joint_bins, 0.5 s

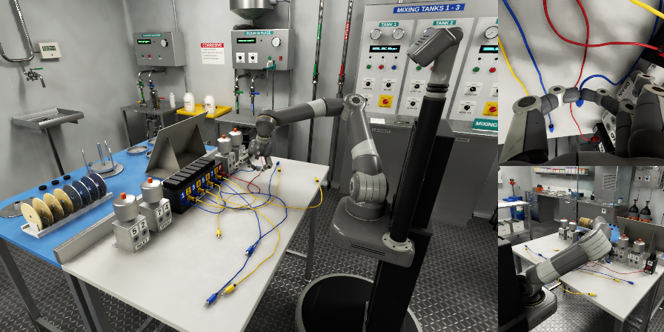R joints 72 52 95 112 -93 88 4, 588 -88 60, 25 -11 -96, 95 22 23, 0, tips 0 -14 158, 30 95 176, 0 9 160, -30 95 176. Torso joints 599. Base. Camera 48 1048 668, 41 -81 -42, -90 -45 -2

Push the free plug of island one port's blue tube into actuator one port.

138 144 136 132 127 110 72 0 128 128 128 128 128 128 128 128 128 128 128 128 128 128 128 128
